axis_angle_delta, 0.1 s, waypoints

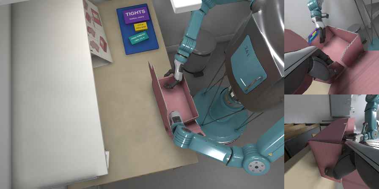R 441 -101 39, 71 2 -71, -2 100 1, 23, tips 14 29 123, 21 65 124, 4 70 124. L 452 126 39, 1 0 -100, 3 100 0, 0, tips 18 -40 123, 21 -53 125, 4 -51 123. Base. Camera 641 353 1135, -5 -35 -94, -98 21 -2

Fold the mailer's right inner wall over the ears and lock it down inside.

right position: 0.0 -0.2 -0.2; rotation: 0.25 0.96 -0.11 0.2; gripper: 0.0; thumb: 0.5 1.8 -0.5; index: 0.0 -1.0 -0.3; middle: 0.0 -0.5 -0.1
left position: -0.2 0.0 0.0; rotation: 0.11 0.86 -0.49 0.6; thumb: 0.1 -2.6 -1.3; index: -0.2 2.1 -1.1; middle: 0.0 0.5 -0.3
base: 0.0 0.0 0.0
